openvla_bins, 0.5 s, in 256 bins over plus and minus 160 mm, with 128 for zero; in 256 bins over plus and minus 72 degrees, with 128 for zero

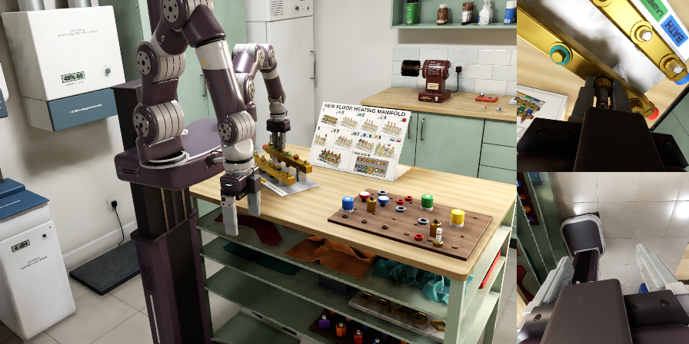R -35 111 1056, 6 93 37, -48 35 -80, 94. L 93 -116 2021, 6 92 38, -84 -16 52, 26. Base. Camera 759, -6 -93 -37

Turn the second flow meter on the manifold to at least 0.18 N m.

128 128 128 128 128 128 255 128 128 128 133 209 161 0 128 128 128
